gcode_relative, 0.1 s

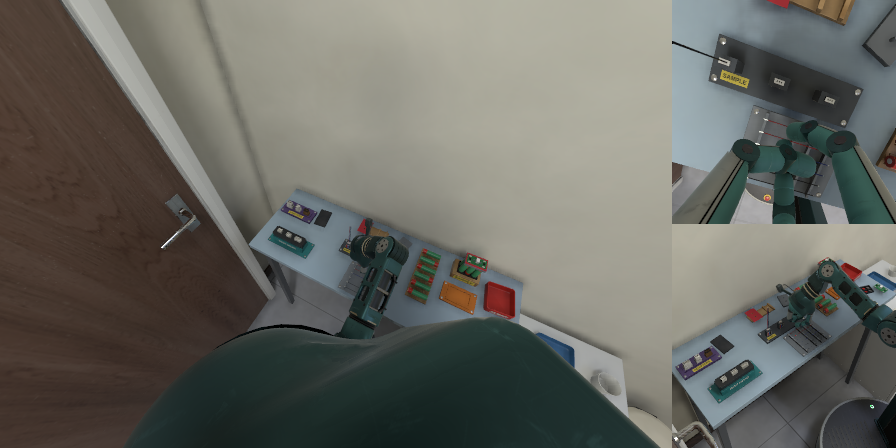R 344 -338 66, 12 -16 -98, -95 -29 -7, 14, tips 0 22 124, 10 6 152, -11 6 152. Base. Head -35 55. Camera 89 -41 824, 47 -33 -82, -57 -82 0

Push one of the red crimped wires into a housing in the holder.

G91 G1 X-0.8 Y-0.9 Z-3.3 A2.0 B0.3 C1.9 S14.6
M100 (thumb) 0.0 -0.1 -2.1
